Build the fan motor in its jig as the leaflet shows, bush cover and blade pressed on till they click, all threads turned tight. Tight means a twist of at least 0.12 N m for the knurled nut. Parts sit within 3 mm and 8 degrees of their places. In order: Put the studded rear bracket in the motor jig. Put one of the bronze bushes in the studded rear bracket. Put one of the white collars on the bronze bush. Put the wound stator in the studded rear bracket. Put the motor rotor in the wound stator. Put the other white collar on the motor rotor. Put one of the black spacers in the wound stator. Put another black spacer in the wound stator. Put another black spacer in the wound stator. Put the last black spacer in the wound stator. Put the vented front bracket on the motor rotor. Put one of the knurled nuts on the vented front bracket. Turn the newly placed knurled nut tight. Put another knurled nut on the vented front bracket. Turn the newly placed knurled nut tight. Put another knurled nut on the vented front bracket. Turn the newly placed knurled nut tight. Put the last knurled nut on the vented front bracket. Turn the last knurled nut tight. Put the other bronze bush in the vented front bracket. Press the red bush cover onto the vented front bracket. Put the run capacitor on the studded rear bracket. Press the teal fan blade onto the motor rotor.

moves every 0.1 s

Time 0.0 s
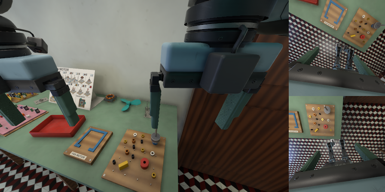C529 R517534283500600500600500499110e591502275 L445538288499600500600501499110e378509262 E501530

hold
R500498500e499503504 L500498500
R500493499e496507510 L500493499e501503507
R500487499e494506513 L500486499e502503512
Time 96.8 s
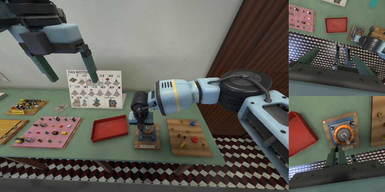C542 R493624319500600500600500497011e565544305 L447539310499600500600501497110e383520285 E502542

R500512500500500500497
R500521500500500500497
R500517499500500500497
R500507500500500500497
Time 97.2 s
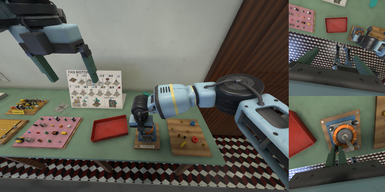C542 R493630318500600500600500497011e564548305 L447539310499600500600501497110e383520285 E502542

R500502500500500500497
R500501500500500500497
R500500500500500500497
R500500500500500500497
R500500500500500500508
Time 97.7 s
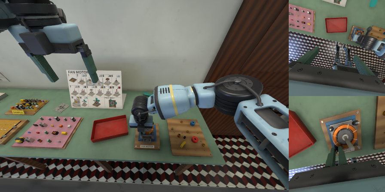C542 R493631318500600500600500497011e564548305 L447539310499600500600501497110e383520285 E502542

hold
hold
hold
R500498500
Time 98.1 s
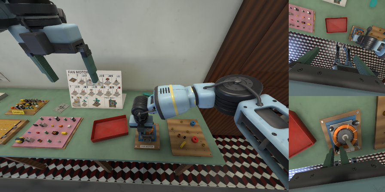C542 R493631318500600500600500497019e564548305 L447539310499600500600501497110e383520285 E502542

R500489500
R501477500e504483499
R507463500500503500500
R515455500500508500503
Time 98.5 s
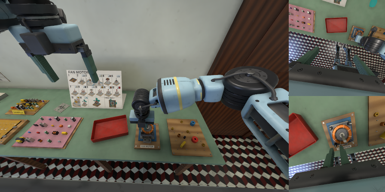C542 R495619319500600500600500493019e567542305 L447540310499600500600501497110e384520285 E502542

R530464500500515500500
R543478500500521500500
R551493501500525500500
R553504501500526500500e546495485
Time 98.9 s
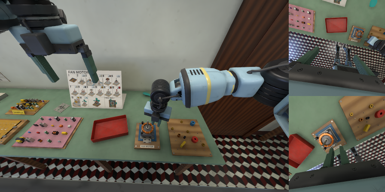C542 R514611319500600500592500461021e584534301 L447540310499600500600501497110e383520285 E502542

R553513500500526500500e543500484
R551517500500525500500e540506483
R549523500500524500500e537510482
R547525500500524500500
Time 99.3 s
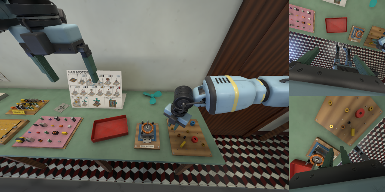C542 R537620320499600501571501429022e602536294 L447540310499600500600501497110e383520285 E502542

R546529499499523499500
R544531500500521499500
R538532500500518500500
R531532500500515500500
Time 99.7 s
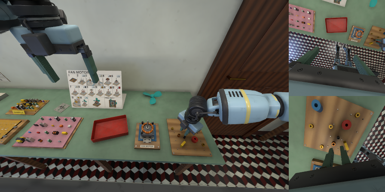C542 R555634320500600500546500411022e614544286 L447540310499600500600501497110e383520285 E502542

R520526500500510500500
R510518500500505500500
R503510500e499502502
R501504500
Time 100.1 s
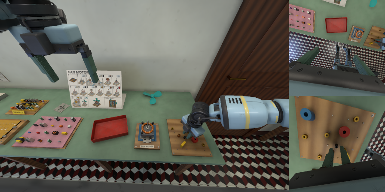C542 R559640319500600500540500408022e617547284 L447540310499600500600501497110e383519285 E502542

hold
hold
hold
R499501500
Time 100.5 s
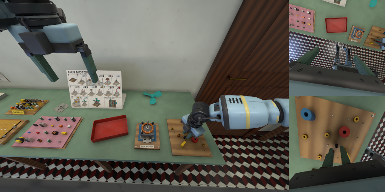C542 R559640319500600500540500408022e617547284 L447539310499600500600501497110e383520285 E502542

R499502500
R500508500
R500514500
R500514500
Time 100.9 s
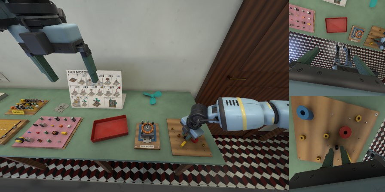C542 R559644319500600500540500408022e616549285 L447539310499600500600501497110e383520285 E502542

R500509501
R500506500
R500504500
hold
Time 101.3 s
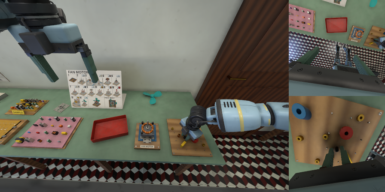C542 R559647319500600500540500408022e615551285 L447539310499600500600501497110e383520285 E502542

hold
R500500500500500500487
hold
hold
R500500500500500500497
